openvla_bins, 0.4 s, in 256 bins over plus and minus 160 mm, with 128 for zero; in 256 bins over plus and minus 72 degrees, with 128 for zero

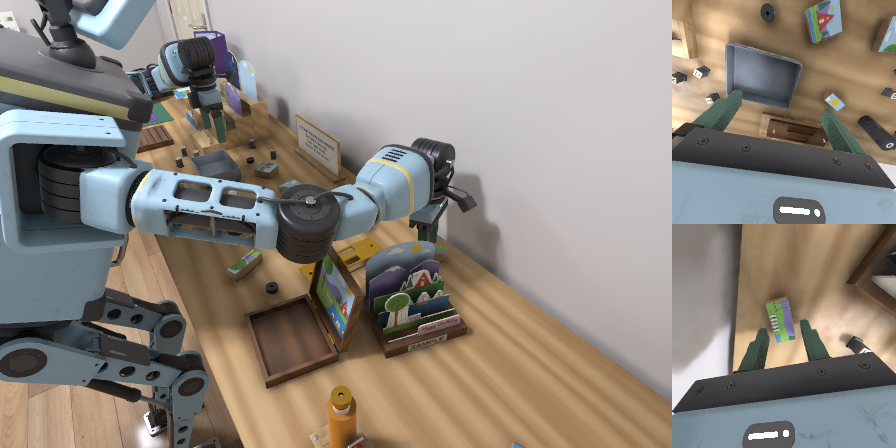R 205 44 901, 10 83 55, -50 52 -69, 44. L -342 -261 1138, 4 81 59, 54 48 -69, 110. Base. Camera 605, -4 -81 -59

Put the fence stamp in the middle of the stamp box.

128 129 128 128 128 128 47 128 128 128 128 128 128 255 128 128 128
